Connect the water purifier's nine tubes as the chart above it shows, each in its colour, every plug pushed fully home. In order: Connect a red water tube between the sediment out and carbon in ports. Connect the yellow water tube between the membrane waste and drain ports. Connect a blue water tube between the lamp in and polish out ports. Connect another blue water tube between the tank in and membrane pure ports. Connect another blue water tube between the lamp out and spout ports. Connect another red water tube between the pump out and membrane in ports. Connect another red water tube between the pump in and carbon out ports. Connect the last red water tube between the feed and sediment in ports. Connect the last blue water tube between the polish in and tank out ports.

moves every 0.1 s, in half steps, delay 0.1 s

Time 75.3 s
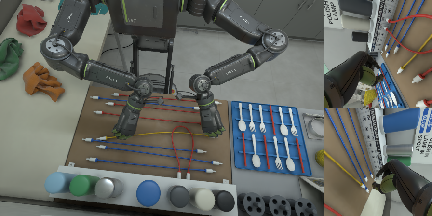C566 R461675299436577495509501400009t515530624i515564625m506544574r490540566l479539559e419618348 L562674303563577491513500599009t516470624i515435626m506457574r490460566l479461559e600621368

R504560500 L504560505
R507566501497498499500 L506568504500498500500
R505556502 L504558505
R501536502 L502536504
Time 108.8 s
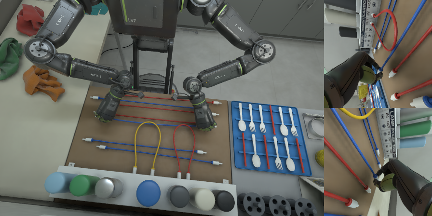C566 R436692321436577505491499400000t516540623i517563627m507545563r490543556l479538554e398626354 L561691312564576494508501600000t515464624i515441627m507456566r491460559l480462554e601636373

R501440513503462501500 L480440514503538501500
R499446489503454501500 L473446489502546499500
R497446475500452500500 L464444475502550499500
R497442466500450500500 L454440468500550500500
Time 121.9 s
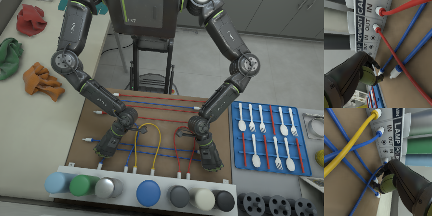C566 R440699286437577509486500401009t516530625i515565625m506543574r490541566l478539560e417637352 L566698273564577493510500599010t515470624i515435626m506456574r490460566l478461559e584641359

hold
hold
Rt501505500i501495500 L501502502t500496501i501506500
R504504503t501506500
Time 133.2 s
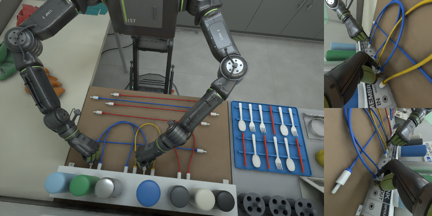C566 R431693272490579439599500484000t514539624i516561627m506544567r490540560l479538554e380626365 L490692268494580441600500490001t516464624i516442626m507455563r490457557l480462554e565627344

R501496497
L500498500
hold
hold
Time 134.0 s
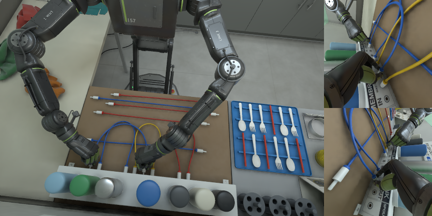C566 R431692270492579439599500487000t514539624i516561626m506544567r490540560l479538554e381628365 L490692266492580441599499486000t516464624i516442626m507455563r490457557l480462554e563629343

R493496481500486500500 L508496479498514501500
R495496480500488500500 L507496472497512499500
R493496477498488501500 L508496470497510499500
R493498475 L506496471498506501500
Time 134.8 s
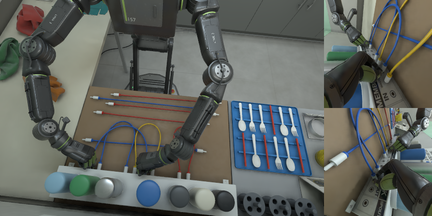C566 R430691266501579439600500501000t520541624i517562627m506544567r490540560l479538554e389634362 L490690261483580443596500473000t520454621i517447624m507455563r489457557l479462554e554635342

Ll501500500
hold
R501500497500500500500 L501502497500500500500
hold
hold
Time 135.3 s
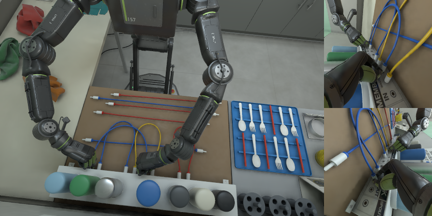C566 R430691266501579439600500501000t520541624i516562627m506544567r490540560l479538554e388634362 L490690261483580442596500472000t520454621i516447624m507455563r489457557l479462554e555635343

hold
hold
L502500504500496500500t495515503i500499499m500501508r501502507l500499505
L501500511498492501500t495518503i498488501
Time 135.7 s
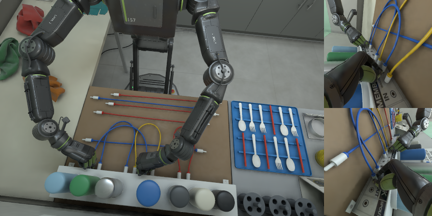C566 R430692266501580440600499502000t519541624i516562626m506544567r490540560l479538554e388634362 L490690261483580443596500472000t520454621i517447624m507455563r489457557l479462554e555635343

L499502522496488500500
L500504533496486500500t497510501i498488502
L499502536496484500500i499495501m499500502r500500502
L498504534496482502500t500501500i500499500
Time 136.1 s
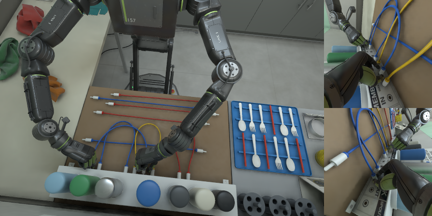C566 R430692266501580440600500502000t519541624i516562626m506544567r490540560l479538554e387634362 L490691265489578439598499482012t515471624i515434626m507456571r490459563l478461559e562633344

L496506529496484502500m500500502r500500502
L498508523496488502500t500499501i500501500m500500502e505464496
L498508514e498478496
L501508506
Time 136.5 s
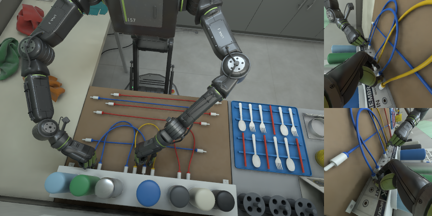C566 R430692266501580440600500502000t519541624i516562626m506544567r490540560l479538554e388634362 L489693270495576435600500492012t515472624i515434626m506456573r490459566l478461559e567625344

hold
hold
hold
L500500504t500495500i501505500
L502502508502500499500
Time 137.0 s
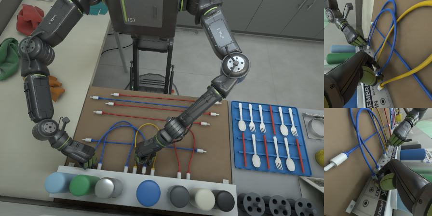C566 R430692266501580440600500502000t519541624i516562626m506544567r490540560l479538554e388634362 L489694271495576436600500492011t515471625i515434626m506456574r490459566l478461559e566625344

Lt500495500i501505500
Lt500495500i500505500
Lt500495500i500505500
Lt499495500i500506500
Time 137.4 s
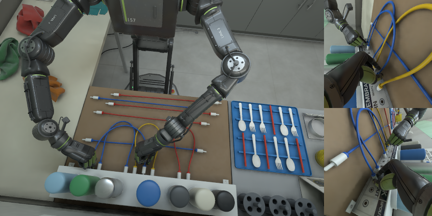C566 R430692266501580440600500502000t519541624i516562626m506544567r490540560l479538554e388634362 L489694271495577436600500492004t515466625i516440626m506456574r490459566l478461559e566625344

Lt500495500i501506500
Lt500494500i501507499
L500498496500502500500t499492499i501508498
L501496488500504500500t500489497i501510497
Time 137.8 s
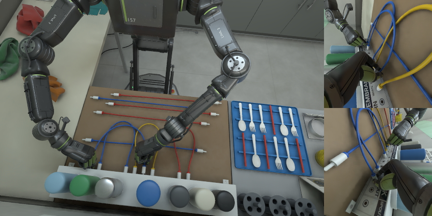C566 R430692266501580440600500502000t519541624i516562626m506544567r490540560l479538554e388634362 L489694272495577436600500492000t516463626i516445627m506456574r490459566l478461559e566625344

L502496486498504501500t502474489i505526489m500501498r500500498l501500499
L503494483498504501500t504461479i508538478m500500497r500500497l501500497
L501492479498504501500t505458475i509542474m500500497
L503494479498504501500t505459476m500500497r500500497l501500497
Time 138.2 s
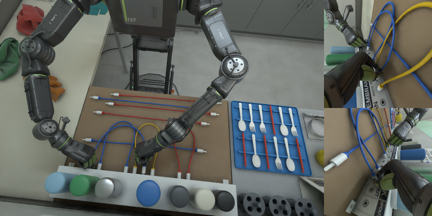C566 R430692266501580440600500502000t519541624i516562626m506544567r490540560l479538554e388634362 L489694271493577437599500488000t516459625i516447626m506456572r490459564l479461558e566629345

L502494477m500500497r499500497
L503494474m500500497l500500498
L502494472m500500497r500500497l500500498
L502494475m500500497l500500498
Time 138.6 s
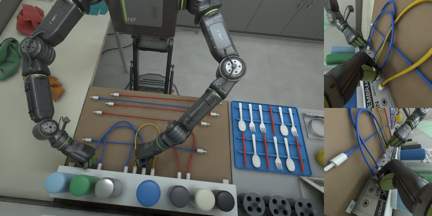C566 R430692266501580439600500502000t519541624i516562626m506544567r490540560l479538554e388634362 L489694269491578438599500486000t517459625i517448626m506456569r490460561l479461555e565631345

Lm500500497r500499497l500499498
Lm500500497
Ll500499499
Lm500499498r500499499l500499499
Rt499520491i503478492l500499500 L503494479t504461477i508540475
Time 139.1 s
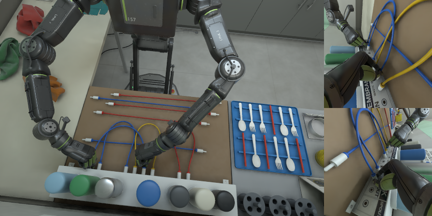C566 R430692267501579439600500502000t519541624i516562626m506544567r490540560l479538554e388634362 L489694269491578438599500486000t517458625i517448626m506456564r490459557l478460552e564632345

R501500497t500507498i501492498l500499500 L502496490498500501500t502471485i505529484m500500502r500500501l500500501
R502500499t500499500i500501500l500501500 L503498501500500500500t500494496i501507496m500501507r500503503l501501505
Rt500497500i500503500l500501500 L504500503t498510499i498490499m500501507r500501506l500501504
R500498500t500495500i500505500 L503496501500500500500t498513500i498488499m500500506r500501505l500501503
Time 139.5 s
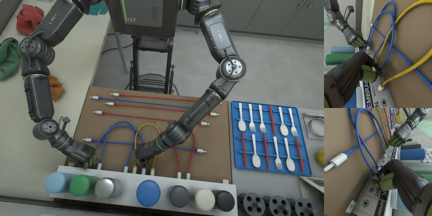C566 R430692266501580439600500501000t520539624i516563627m506544567r490541559l479538554e388634362 L489694269491578439599500486000t517459624i517447626m506456566r490459558l478460553e565631345

R500484504t497491500i499505499m500500502r500500502l500500502 L502474504t498513500i498488499m500500505r500500504l500500502
R499466507498502501500t495490500i499503499m500501504r500498503l500500503 L504452509500498500500t499506500i499494500e511460495
R499450516498508501500t494490500i499500499r500498503 L521438517500492500500t500501500r500500502l500500502e527436501
R498446525498516501500t493492500i500497500m500501503r500500502l500501503 L535438523500486500500i500501501m500500501r500500502e537428509
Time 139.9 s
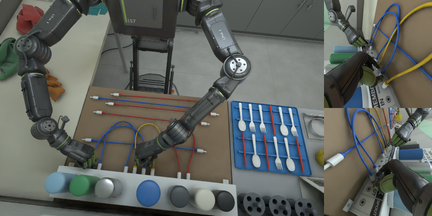C566 R430689266501580439600500501009t520532624i515568626m507544568r490540561l478538556e385632363 L490689269492579439599500487012t515472624i515435625m506456573r490460564l478460557e568627344

R500462524498522501500t497498500m500500502r500500502 L534460520499480498500t500498501l500500502e521432503
R503484516500524500500t500502501i500497500m500500502l501500502 L524484513501476497500e503448501
R503494512500526500500m500500502r500500502l501500501 L516496510502474499500t500499500r500499501l501501501e501470502
R502494510498526501500t501503500 L515496508501474502500
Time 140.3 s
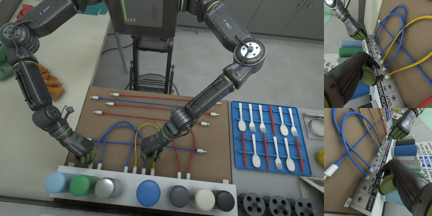C566 R430681271490579440599500484013t514527625i515565626m507544572r490539564l479539559e379622366 L497680273503578438600499503010t515471625i515435626m506456574r490460566l478460559e573612346

R501494511500524500500r500501501 L517496508501476502500
R501494513500522500500m500499501r500501501 L516494506500478500500
R504496514500520500500 L513494505499480498500
R504496514502520499500 L513496505499480498500
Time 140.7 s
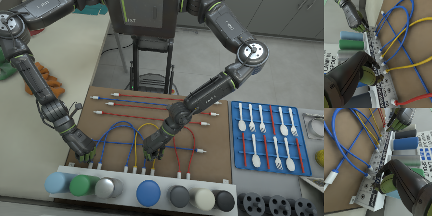C566 R429681272479578442594501467010t515530624i515564626m507544574r490540566l479539559e380610365 L501680274513578439598499521010t515470624i515435626m506456574r490460566l479461560e576614347

R504498514502526499500 L518496505500474500500
R501498517498538501500 L529498506500464500500
R499494521496548502500 L541498507497454499500
R499492521496552502500 L547498507497450499500e501516502
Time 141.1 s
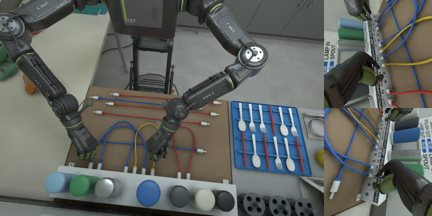C566 R429681275468579447586501450010t515530624i515564626m507543574r490540566l479539559e379613365 L505680275525578443592499539010t515470624i515435626m506456574r490460566l479461560e578619349

R499494521496552502500 L549498506499450498500e497506499
R498498523498552501500 L552502507499450498500e491506495
R497500526498552501500 L553506508499450498500
R497502526498550501500 L554506508499450498500
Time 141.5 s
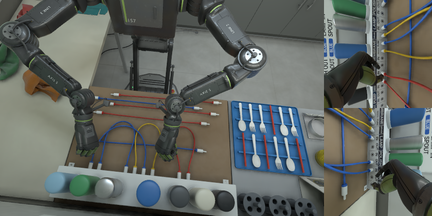C566 R427680281448578465556501417010t515530624i515564626m507543574r490540566l479539559e381619364 L519680277547578457568500573010t515470624i515435626m506456574r490460566l479461559e578621349

R496504524499550503500 L556506507499452498500
R495508522499552503500 L558508506499450498500
R493512523499552503500 L559512508501450497500
R493516523499550503500e548514475 L564516510501450497500
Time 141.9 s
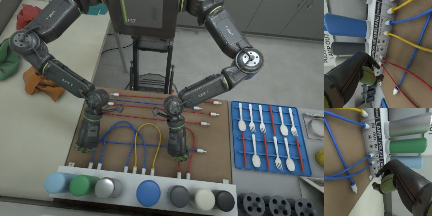C566 R426682287438577486521500402009t515530624i515564626m507543574r490540566l479539559e388623359 L532682279559577477536500593010t515470624i515435626m506456574r490460566l479461559e577624349

R492522526499544503500 L570520513499456498500
R493528523498530501500 L574526516499472498500
R494532520500516500500 L569530516499486498500e528508518
R495528513 L548526513
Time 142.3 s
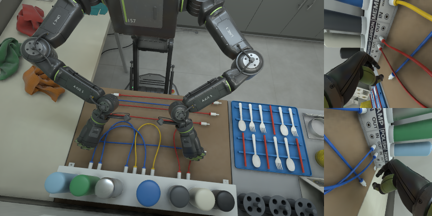C566 R425687291436577503495499400009t515530624i515564626m507543574r490540566l479539559e396627356 L545687282564577494510500599010t515470624i515435626m506456574r490460566l479461559e579627350

R499520507 L528516507
R499510503
L502500504
hold
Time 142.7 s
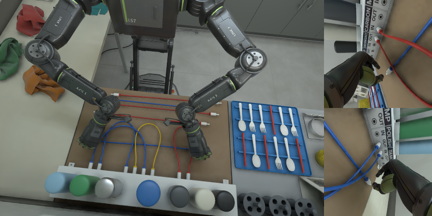C566 R424692293436576505492500400009t515530624i515564626m507543574r490540566l479539559e397630356 L553691283564577495509500600010t515470624i515435626m506456574r490460566l479461559e583628353

L499498503
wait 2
L496498502
R496498502
hold
L499496503
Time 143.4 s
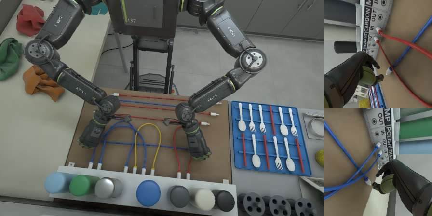C566 R424692293436576505492500400009t515530624i515564626m507543574r490540566l479539559e396630356 L553692283564576495509500600010t515470624i515435626m506456574r490460566l479461560e583628353

hold
hold
R499504507 L501504506
R499514512 L500512509500504500500
R498516514 L501516511500506500500
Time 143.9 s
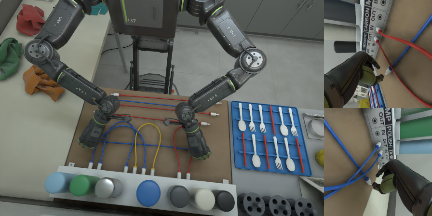C566 R424693294436576505492500400009t515530624i515564626m507543574r490540566l479539559e396630356 L553692284564577494509500600010t515470624i515435626m506456574r490460566l479461560e583628353

R499514512502502499500 L502514510500504500500
R499508507 L501516506500502500500
L497520504
R499506503 L488514503
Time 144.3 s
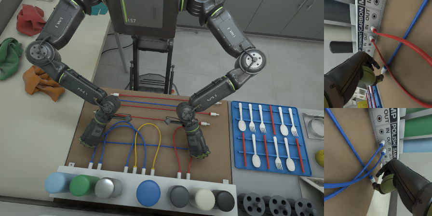C566 R424696295436577506491500400009t515530624i515564626m507543574r490540566l479539559e396632357 L553697285564576493512499599010t515470624i515435626m506456574r490460566l479461560e584630354

R499516503 L480504505
R499518503 L484500503
R499514503 L492504502
R499508503 L499504503
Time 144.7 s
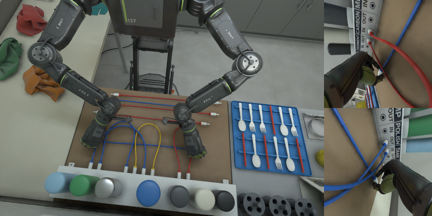C566 R424699295436577506491501400009t515530624i515564626m507543574r490540566l479539559e397634357 L550698285564576493512500599010t515470624i515435626m506456574r490460566l479461560e582632353

L499502503
hold
hold
Rt501504500i501494500 Lt500495500i500506500
R499504503
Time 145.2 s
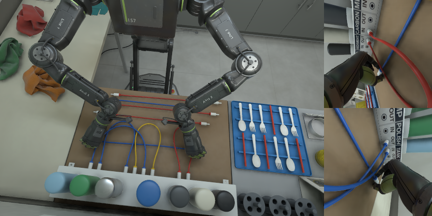C566 R424699295436576506491500400009t515530624i515564626m507543574r490540566l479539559e397635357 L550699285564576492512500599010t515471624i515435625m506456574r490460566l479461559e581632353

Rt500504500i501493500 Li501506500
Rt500504500i501492499 L502504504t500496500i501508499
Rt500504500i501491499 Lt500496500i501509499
Rt500501500i501494499 Lt500496499i501508498
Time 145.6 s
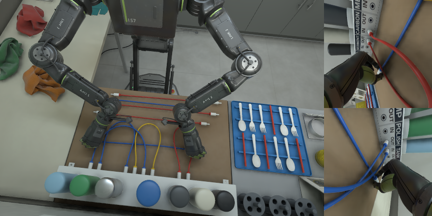C566 R424699295436576505491500400004t515534624i515561627m507543574r490540566l479539559e397635357 L550699285564576492512500599004t515466624i515438627m506456574r490460566l479461559e581632353

Rt501511496i503484494m500500499r500500499l500500499 Lt502485495i503518493m500500498r500500497l500499498
Rt502521492i505474489m500500497r500500497l500500497 Lt503475489i505528487m500500497l501500497
Rt503528487i506469484 Lt504472487i506530485m500500497r500500497l501500497
Ri506470485m500500497r500500497 L501504506t503472487i506531485m500500497r500500497l501500497
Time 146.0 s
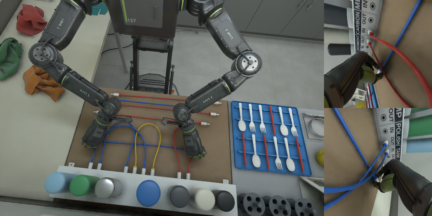C566 R424699295436576505491499400002t515535624i516559626m507544573r490540565l479539558e397635357 L550699285564576492512500599001t515464624i516441626m506456573r490460564l479461558e581632353

Ri506469485m500500497r500500497l501501498 Lt503473488m500500497
Rt504527488m500500497l501501498 Lm500500497r500500497l500500498
Rm500500497r500500497l501501498 Lm500500497l501501499
Rm500500497r500500497l500500498 Li505525489
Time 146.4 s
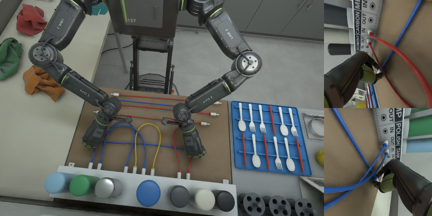C566 R424699295436576505491499400000t515536624i516559626m507544569r490540561l479540555e397635357 L550699285564576492512500599000t515464624i516441626m506456569r491460562l480461555e581632353

Lm500500499
Rm500500497r499501498l500500498
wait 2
Rm500501498r500501499l500501499
hold
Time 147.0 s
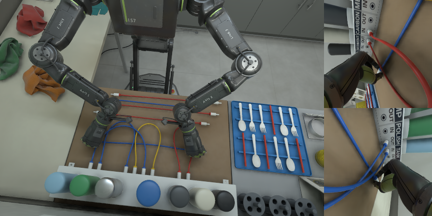C566 R424699295436576505491500400001t515536624i516559626m507544564r490541558l479540552e397635357 L550699285564576492512500599000t515463624i515440626m507456567r491460560l480462554e581632353

hold
Rr500501499l500501499
hold
hold
Ri505475489r500501500l501498502
hold
hold
Rl502498502
hold
Ri504478492
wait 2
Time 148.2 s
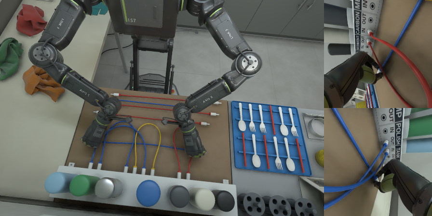C566 R424699295436576505491500400001t515536624i516559626m507545563r490543557l480538554e397635357 L550699285564576492512500599000t515463624i515440626m507456567r491460560l480462554e581632353

hold
hold
R499488512 L501484513
R500470529e480480505 L503466530
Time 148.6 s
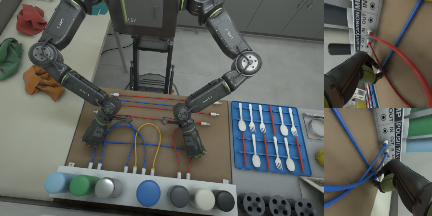C566 R424699296436576505491500400000t515538623i517561627m507545563r490543557l480538554e397635357 L550699286564576492512500599000t515463624i515440626m507456567r491460560l480462554e581632353

R504462560e471478509 L506460559e533476518
R506472592e467490515 L508472593e541482527
R507484614e469502519 L510484615500500500500e545496534
R509488622500500500500e474508519 L510488621e543500535
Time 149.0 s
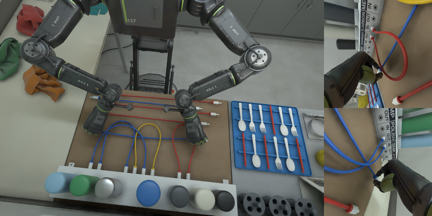C566 R425693310436577505492500400000t515539623i517562627m507545563r490543557l480538554e391631359 L551692300564577492512500599000t515463624i515440626m507456567r491460560l480462554e588628357

R510474610500496500500e478502515 L507474609502504499500e538494533
R507456590502490499500e479490512 L500456590502510499500e535484532
R502446546503474501500e469470514 L489446547502526499500
R497444504503458501500e459452521 L479444508502542499500
